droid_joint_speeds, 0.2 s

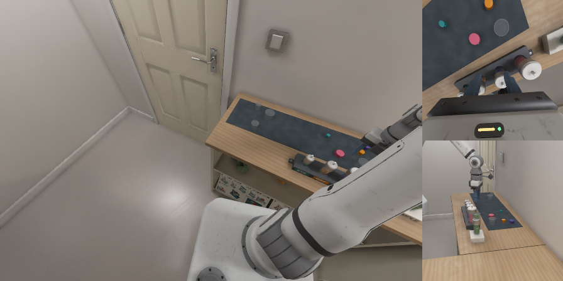R joints 42 24 112 0 44 -3, 418 -326 1004, 0 0 -100, -64 -77 0, 51. Torso joints 549. Base. Camera -7 166 1569, 55 12 -83, 22 -98 0

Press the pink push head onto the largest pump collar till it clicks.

[-0.21, 0.51, -0.50, -0.01, 0.00, -0.26, 0.54, 0.001, 0.000, 0.000, 0.00]
